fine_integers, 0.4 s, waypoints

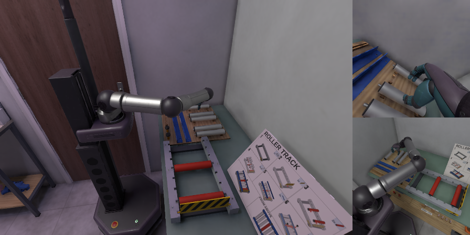R 617 257 118, -1 25 -97, 1 97 25, 44, tips 15 17 124, 24 76 126, 6 77 126, -10 40 66, -21 39 60. Base. Camera 325 -833 745, 9 83 -55, 99 -13 -3
61730,25693,11821,-87,-31068,-3900,4392,1456,1734,12449,2378,7588,12575,636,7664,12569,-967,4017,6560,-2143,3901,5960,0,0,0

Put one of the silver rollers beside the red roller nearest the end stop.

64827,36402,10429,-186,-31018,-4528,4408,1467,1716,12451,2375,7595,12573,633,7671,12565,-971,4015,6528,-2122,3904,5965,-10,8,-1
